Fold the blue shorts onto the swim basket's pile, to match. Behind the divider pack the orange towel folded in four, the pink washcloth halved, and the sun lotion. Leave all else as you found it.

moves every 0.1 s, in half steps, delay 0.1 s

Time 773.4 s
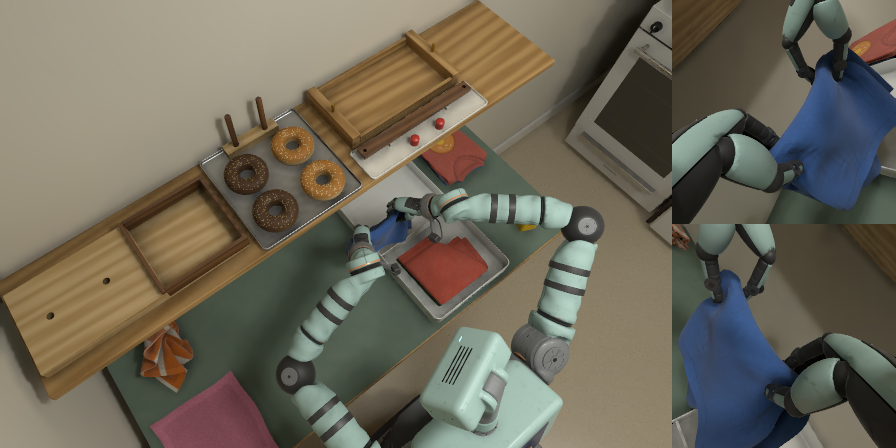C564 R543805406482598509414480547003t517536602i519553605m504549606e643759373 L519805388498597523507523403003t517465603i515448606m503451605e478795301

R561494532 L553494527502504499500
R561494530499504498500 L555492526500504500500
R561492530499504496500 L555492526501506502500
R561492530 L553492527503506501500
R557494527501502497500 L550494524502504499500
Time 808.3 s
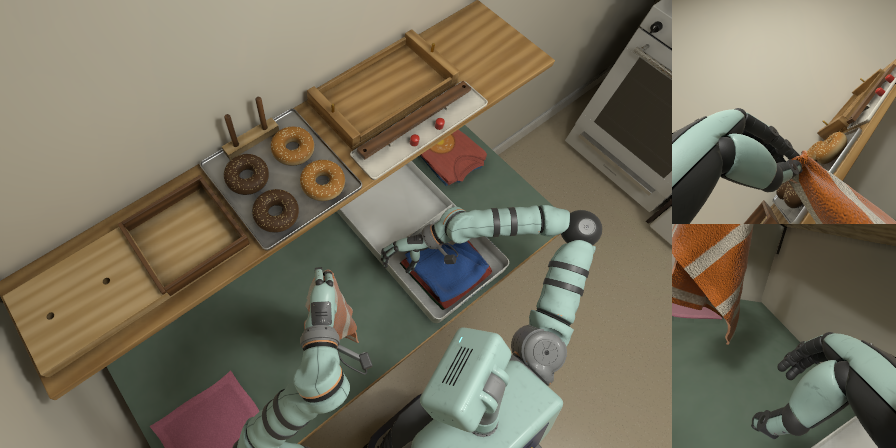C564 R541814373474588461405482525049t513508604i518570605m503571605e647772378 L495723330497571570503570429000t515464603i518451606m504454603e460766255

hold
hold
hold
hold
hold
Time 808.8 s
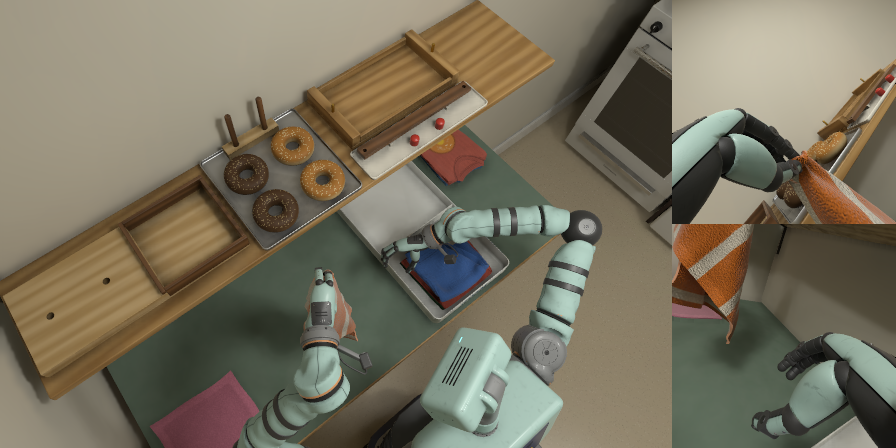C564 R541814373474588461405482525049t513508604i518570605m503571605e647772378 L495723330497571570503570429000t515464603i518451606m504454603e460766255

hold
hold
hold
hold
hold
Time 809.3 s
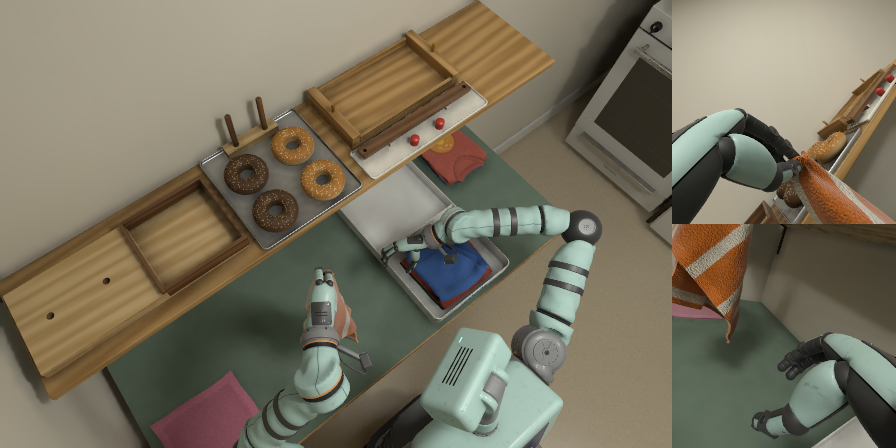C564 R541814373474588461405482525049t513508604i518570605m503571605e647772378 L495723330497571570503570429000t515464603i518451606m504454603e460766255

R496494499492500503500 L501502496501508502500
R489492499485500505500 L502506493501516504500
R485492501482500504500 L499506492501518504500
R486492502483500506500 L499506492501520504500
R487492500483498506500 L501508491501520504500
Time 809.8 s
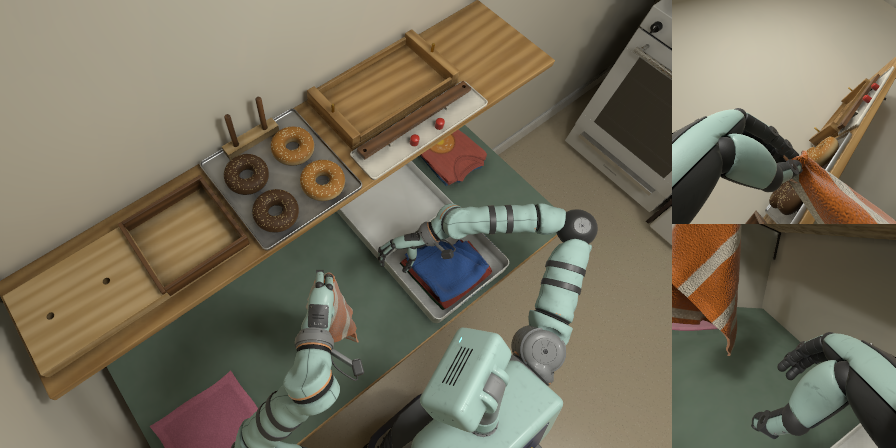C564 R538813373471582451405482527049t513508604i518570605m503571605e645774380 L495725329505570571492571430000t516464603i518451606m504455603e458771255

R487490500483500506500 L503508491501518504500
R488490502483500506500 L501506491501518504500
R487492500483500506500e485524513 L501506491501520504500
R487492500483500506500e485526513 L501508491501520504500
R488492502483500506500e485526513 L499508492501518504500
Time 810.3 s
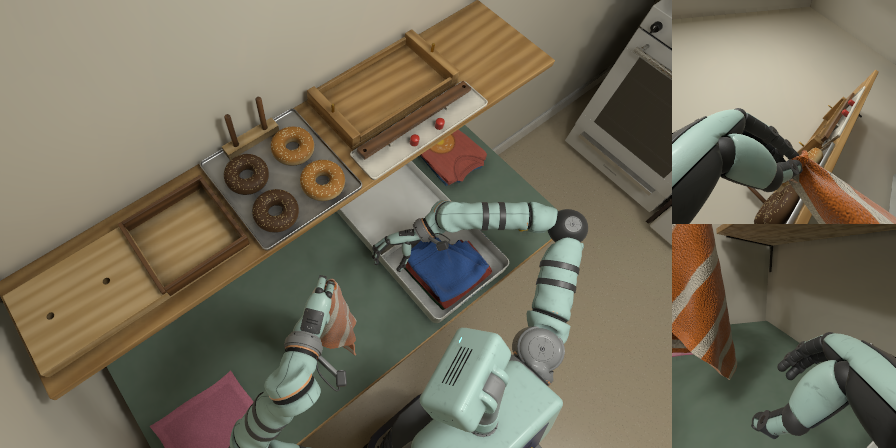C564 R534811374468571438406483529049t513508604i518570605m503571605e642779382 L495728327515570570477571434000t516464603i518451606m504455603e456777257

R487492500483500506500e486530515 L501506491501518504500
R489492497483500506500e485536513 L503506491501520504500e499512509
R489492497484502508500e487542513 L502508493501520504500e498524520
R487492498482502508500e487548513 L501508491503522503500e499530528
R487494498480502509500e489552512 L501508491503522503500
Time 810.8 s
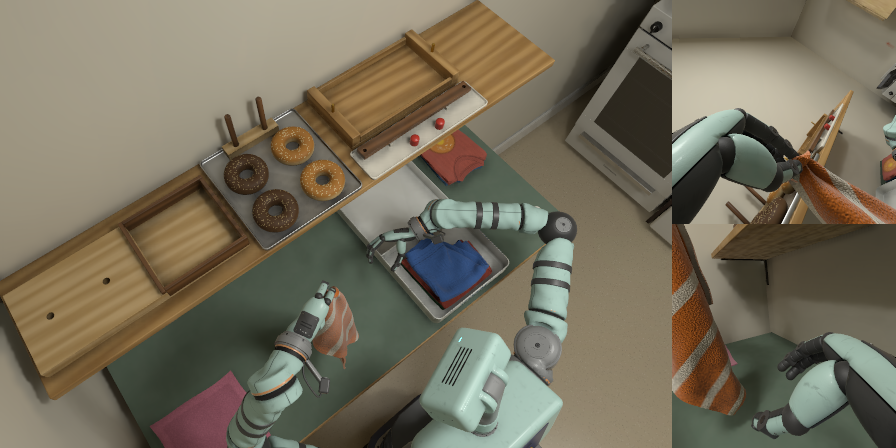C564 R530809374464558427407483533049t513508604i518570605m503571605e640789385 L496731325526569567462571441000t516464603i518451606m504455603e455783260

R486494496480502509500e489552510 L502508493503522503500
R488492496478502509500e488550508 L501508491503522503500
R489494497478502509500e487548506 L503508491503522503500
R489494497480502509500e483548506 L503508491504522505500
R486492496480500509500e482548504 L501508491504522505500
